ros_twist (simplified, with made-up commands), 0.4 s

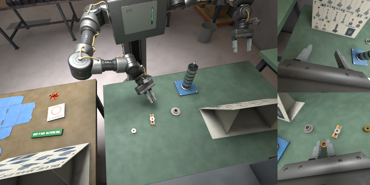R 544 -62 79, 65 28 -71, 40 -92 0, 18. L 460 551 216, 70 -12 -70, -17 -99 0, 76. Base. Camera 961 -241 790, -57 13 -81, 29 95 -5

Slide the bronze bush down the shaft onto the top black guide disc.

right_twist: {linear: {x: -0.042, y: 0.162, z: 0.166}, angular: {x: 0.00, y: -0.01, z: 0.51}}
right_gripper: {position: 0.000}
left_twist: {linear: {x: 0.000, y: 0.000, z: 0.000}, angular: {x: 0.00, y: 0.00, z: 0.00}}
left_gripper: {position: 0.076}
cmd_vel: {linear: {x: 0.000, y: 0.000}, angular: {z: 0.000}}
